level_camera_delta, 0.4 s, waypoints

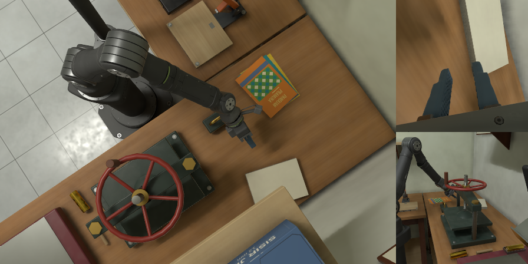R 191 1261 61, 51 67 -54, 26 -72 -64, 30. Camera 1328, 0 100 8, 100 0 0

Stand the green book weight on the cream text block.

R404458588492503513500
